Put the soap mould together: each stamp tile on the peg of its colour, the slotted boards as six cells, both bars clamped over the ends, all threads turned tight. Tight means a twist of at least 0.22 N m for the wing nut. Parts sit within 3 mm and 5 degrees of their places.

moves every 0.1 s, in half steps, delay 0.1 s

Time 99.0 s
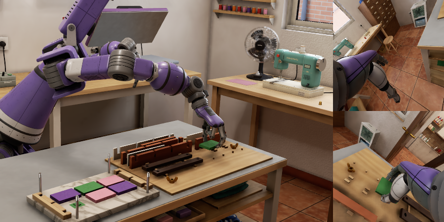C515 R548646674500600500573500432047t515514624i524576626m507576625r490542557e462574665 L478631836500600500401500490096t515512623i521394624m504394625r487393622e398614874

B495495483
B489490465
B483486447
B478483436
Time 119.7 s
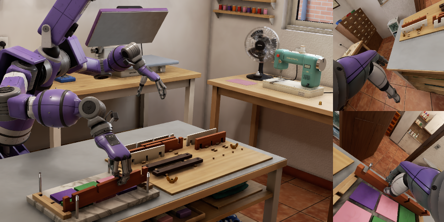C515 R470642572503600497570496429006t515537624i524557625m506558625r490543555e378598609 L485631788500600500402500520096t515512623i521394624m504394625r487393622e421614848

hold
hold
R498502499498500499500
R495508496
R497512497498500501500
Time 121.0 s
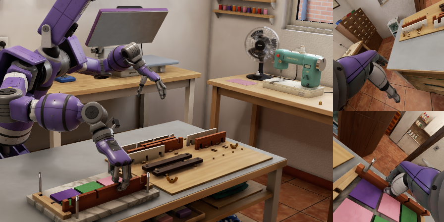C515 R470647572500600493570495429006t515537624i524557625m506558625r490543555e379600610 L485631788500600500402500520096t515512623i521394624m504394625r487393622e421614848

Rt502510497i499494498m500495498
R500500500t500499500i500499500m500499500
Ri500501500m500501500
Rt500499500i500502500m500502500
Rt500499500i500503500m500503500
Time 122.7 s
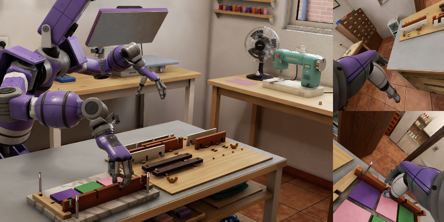C515 R470643572500600493570495429024t515527625i524566626m506566626r490540566e379599610 L485631788500600500402500520096t515512623i521394624m504394625r487393622e421614848

R500490500
hold
hold
hold
R501486504t500503499i500498499m500498499
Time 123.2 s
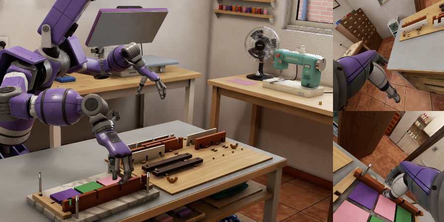C515 R470641572500600493570495429024t515527625i524566626m506566626r490540566e379598610 L485631788500600500402500520096t515512623i521394624m504394625r487393622e421614848

R500476516t501508498i499496499m500496499r500500499
R500480550t500502500i500499500m500499500r499500500
R503494584502500501500t501506499i500497500m500497499r500500499
R503504613t501511497i499494499m500495498r500500497
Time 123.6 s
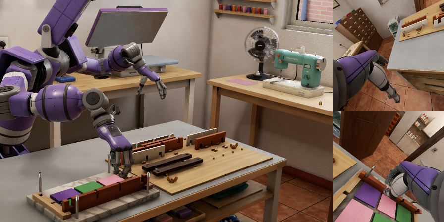C515 R470637579500600493570495429017t515532624i523563625m506564625r490540566e378598609 L485631788500600500402500520096t515512623i521394624m504394625r487393622e421614848

R505508624504502501500t500499500i500499500m500499500r500500501e502500501
R504508632e514502502
R505506630504502501500r500500502e528502504
R505508630504502501500t500497501
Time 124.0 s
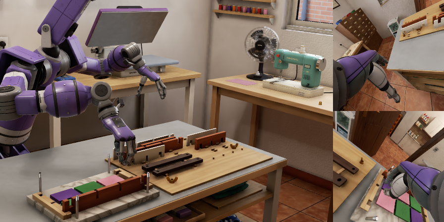C515 R470638605500600494570496428014t515533623i523562625m506562625r490540566e378598609 L485631788500600500402500520096t515512623i521394624m504394625r487393622e420614848

R506506633504502501500
R505508630504502501500
R505508630504502501500
R504508632504502501500
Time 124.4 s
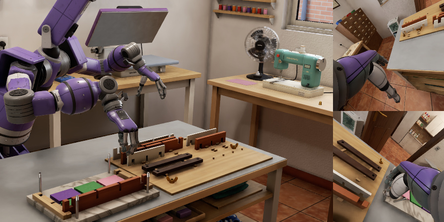C515 R471640632500600496568497427016t515531624i524562625m506562625r490540566e388601612 L485631788500600500402500520096t515512623i521394624m504394625r487393622e421614848

R504506626504500501500e580516535
R504506619504500501500e578512539
R504504605504500501500e573510542
R504506576e555502532
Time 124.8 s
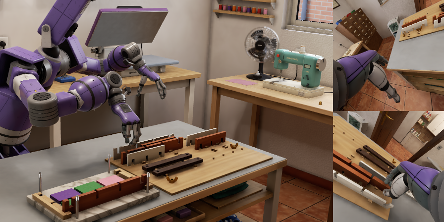C515 R472641657500600498568499426016t515531624i524562625m506562625r490540566e404604619 L485631788500600500402500520096t515512623i521394624m504394625r487393622e421614848

R503502549502500501500e536490520
R499502525e516488509
R500500508
hold
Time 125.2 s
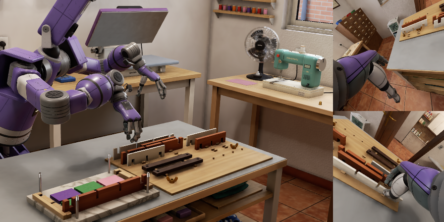C515 R472642666500600499568499426016t515531624i524562625m506562625r490540566e412604623 L485631788500600500402500520096t515512623i521394624m504394625r487393622e421614848

hold
R501510498
R501522498
R501530498
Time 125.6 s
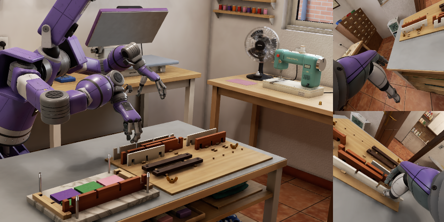C515 R472643666500600500568500426016t515531624i524562625m506562625r490540566e412604623 L485631788500600500402500520096t515512623i521394624m504394625r487393622e421614848

R500532500
R500528500
R500520500
R500510500
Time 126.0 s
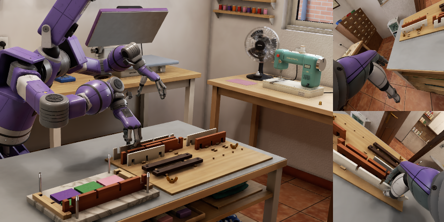C515 R472649666500600500568500426016t515531624i524562625m506562625r490540566e411607623 L485631788500600500402500520096t515512623i521394624m504394625r487393622e421614848

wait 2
Rt500502500i500498500m500498500
Rt500505500i500496500m500496500
Ri500496500
Rt500504500i500495500m500496500
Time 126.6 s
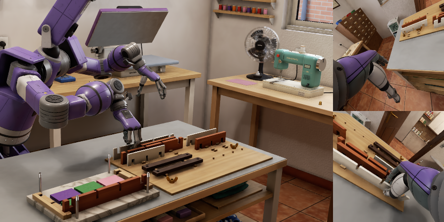C515 R472650666500600500568500426013t515533624i524560625m506560625r490540566e411607623 L485631788500600500402500520096t515512623i521394624m504394625r487393622e421614848

Rt500504500i500495500m500496500
Rt500504500i500495500m500496500
Rt499500500i500498500m500496500
Rt500503499i500498499m500499499
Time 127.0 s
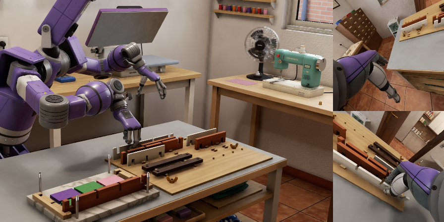C515 R472650666500600500568500426004t515537625i524556626m506556625r490540566e411607623 L485631788500600500402500520096t515512623i521394624m504394625r487393622e421614848

Rt501510497i499496498m500497498r500500498
Rt502516494i498493497m500495497r500500497
R500498500t502517494i498492497m500493497r500500497
R500482500i498491497r500500497
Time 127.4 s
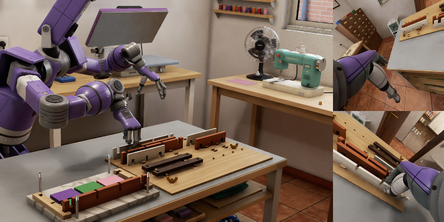C515 R472650666500600500568500426002t515538624i524555625m506555625r490540564e411607623 L485631788500600500402500520096t515512623i521394624m504394625r487393622e421614848

R500460500r500500497
R499434498t501515494r500500497e505456495
R498418491r500500497e502426492
R491414473e481422480
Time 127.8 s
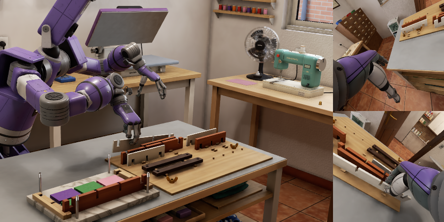C515 R472643666500600500568500427001t516539624i524555626m507555625r490540561e412603623 L485631788500600500402500520096t515512623i521394624m504394625r487393622e421614848

R483428450r500501497e455446469
R472454415502500501500e423472457
R463474390
R459488378r500501499
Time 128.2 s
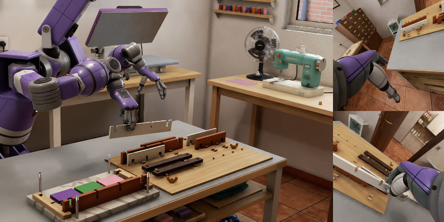C515 R469628656500600500568500426001t516539624i524555626m507555625r490541557e403591617 L485631788500600500402500520096t515512623i521394624m504394625r487393622e421614848

R458494376
R457496372501500498500
R457496374
R458496376
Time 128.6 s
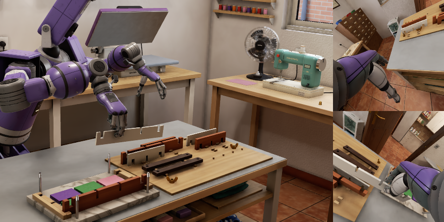C515 R460626630500600500568500427001t515539624i524555626m507555625r490542556e379592609 L485631788500600500402500520096t515512623i521394624m504394625r487393622e420614848

R459496378
R459496374
R457494374501498498500
R457496374
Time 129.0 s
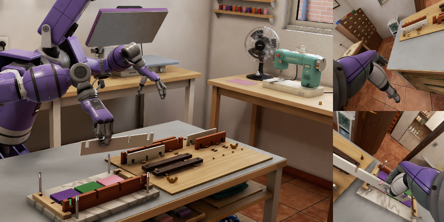C515 R452625604500600501568500427001t515539624i524555626m507555625r490542556e361591609 L485631788500600500402500520096t515512623i521394624m504394625r487393622e420614848

R458496376
R459498378
R460506383
R471526413
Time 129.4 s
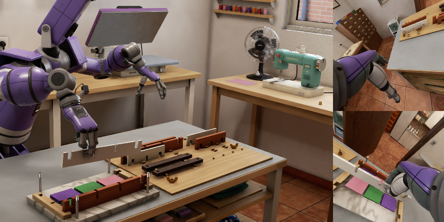C515 R443625578501600501569501427001t515539624i524555626m507555625r490542556e353590610 L485631788500600500402500520096t515512623i521394624m504394625r487393622e420614848

R480546445
R492552475
R498542491
R500524500
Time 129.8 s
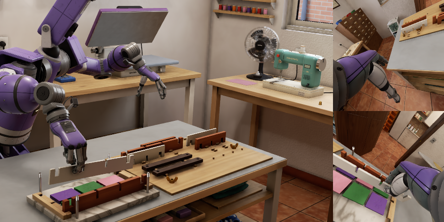C515 R439632565501600501569500427001t516539624i524555626m507555625r490542556e352590610 L485631788500600500402500520096t515512623i521394624m504394625r487393622e420614848

hold
hold
hold
R500508500499498496500
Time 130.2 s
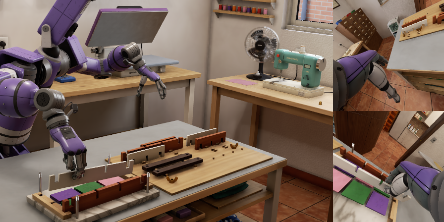C515 R439635565501600501569500427001t516539624i524555626m507555625r490542556e352590610 L485631788500600500402500520096t515512623i521394624m504394625r487393622e421614848

R499516502498498493500e489504501
R499520502498498493500e487506501
R499518502500498494500e492504500
R500516500e492502500
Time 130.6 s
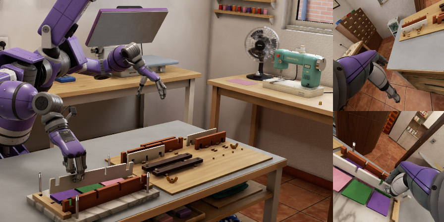C515 R439638565504600500569497428001t515539624i524555626m507555625r490542556e350591610 L485631788500600500402500520096t515512623i521394624m504394625r487393622e421615848

R500516500
R500514500
R500512500
R500508500
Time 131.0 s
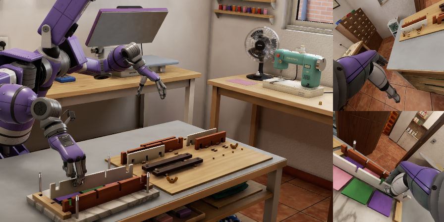C515 R439641565506600500570496429001t516539624i524555626m507555625r490542556e349591611 L485631788500600500402500520096t515512623i521394624m504394625r487393622e421614848

hold
hold
hold
R501504502498500499500
R505508505498500501500
